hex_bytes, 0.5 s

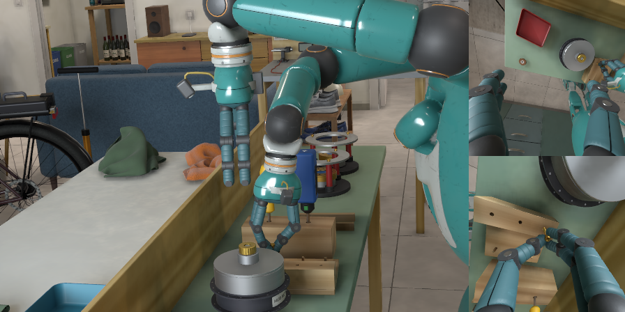R 35 546 1352, -15 99 -4, -97 -15 -20, 0, tips 0 -8 145, 12 7 147, -12 4 147. L -13 306 1098, 1 100 0, 7 0 100, 126, tips 0 75 145, 12 -74 147, -12 -74 147. Base. Camera 637, -2 26 96, 100 7 0

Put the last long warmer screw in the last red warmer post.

80181875F800800800FFF8008287F58007FC7F98007DE7F3800800800800800800000800800800800800800800800800800800800
